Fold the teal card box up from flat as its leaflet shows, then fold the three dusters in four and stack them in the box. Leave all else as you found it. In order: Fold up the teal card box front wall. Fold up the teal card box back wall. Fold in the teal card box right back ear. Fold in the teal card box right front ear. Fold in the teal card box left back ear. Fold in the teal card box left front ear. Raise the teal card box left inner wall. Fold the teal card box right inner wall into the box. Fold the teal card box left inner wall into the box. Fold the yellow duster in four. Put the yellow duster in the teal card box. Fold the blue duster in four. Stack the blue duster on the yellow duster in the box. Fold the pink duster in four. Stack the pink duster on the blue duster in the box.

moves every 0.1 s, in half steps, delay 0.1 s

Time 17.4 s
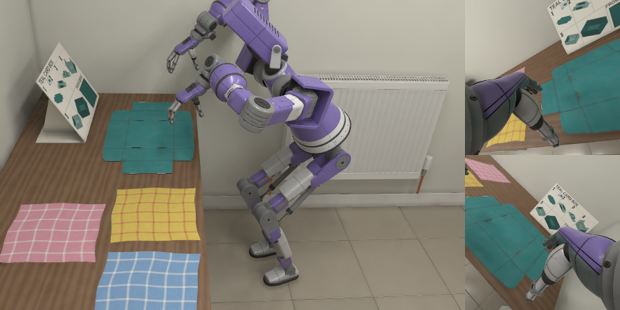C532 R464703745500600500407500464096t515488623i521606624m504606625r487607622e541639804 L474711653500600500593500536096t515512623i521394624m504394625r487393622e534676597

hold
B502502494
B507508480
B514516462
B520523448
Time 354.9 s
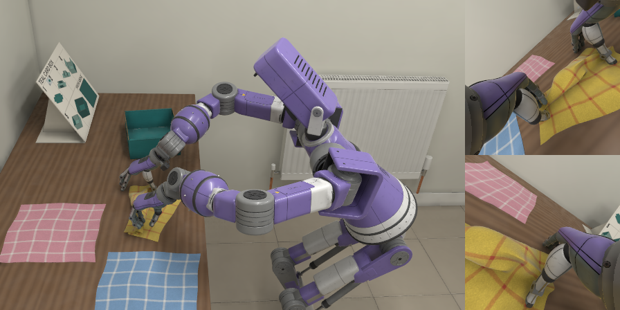C532 R438754594496600500401495511096t514482620i521604625m504607626r487607622e509690651 L453747545493600501598507482015t515468625i521438625m504438625r488437622e529684485

L508500499
L507500498500502500500
L507502498500502500500
L507502498
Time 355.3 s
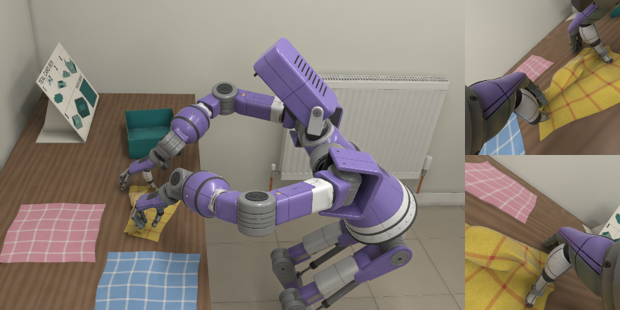C532 R438754594495600500401495511096t514482620i521604625m504607626r487607622e509690651 L455747544493600501598507480016t515469625i521438625m504438625r488437622e530684483

L508506499500502500500
L507510498
Rt502502501 L507512498500502500500
L506512499
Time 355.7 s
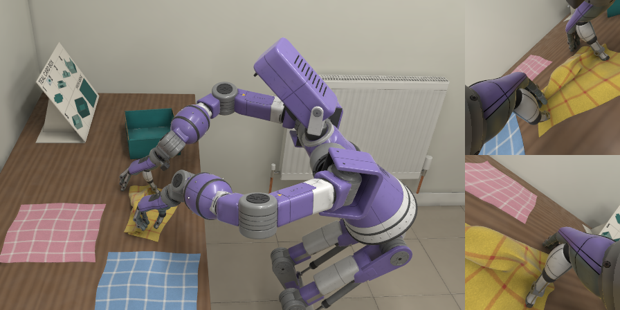C532 R438754594496600500401495511096t514482620i521604625m504607626r487607622e509690651 L456749544493600501598507479016t515469625i521438625m504438625r488437622e531685482

L507512500500502500500
L506512499
L503510500500502500500
L500508500
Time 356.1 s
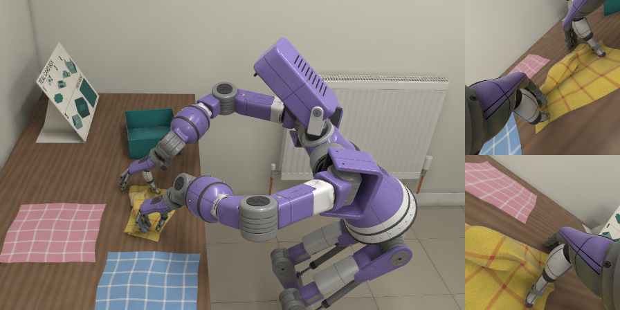C532 R438754594495600500401495511096t514482620i521604625m504607626r487607622e509690651 L457751544493600501597507478016t515469625i521438625m504438625r488437622e532686481

hold
hold
Rt502502500
hold
hold
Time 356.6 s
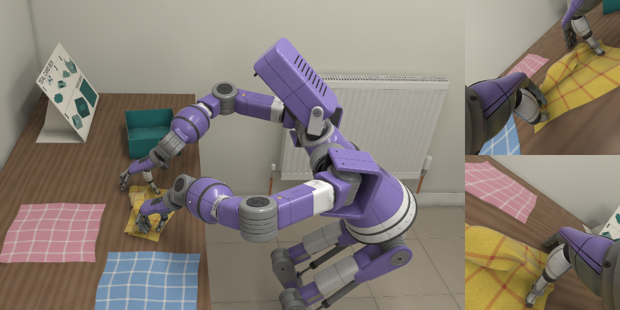C532 R438754594495600501401495511096t515482619i521604625m504607626r487607622e509690651 L457752544493600501597507478016t515469625i521438625m504438625r488437622e531687481

R500502500t503501501 L497502500
L493504500501500498500
L492506501
L495508504501498498500
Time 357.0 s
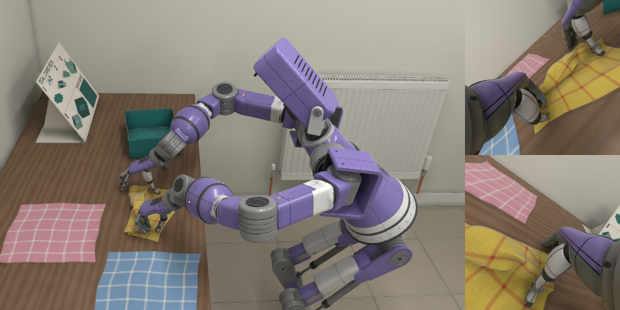C532 R438754594495600501401495511096t516482619i521604625m504607626r487607622e509690651 L456752544493600502597507478016t515469625i521438625m504438625r488437622e531687482

L497508500
L498510499
Lt501499499
L500512500
Rt501501500
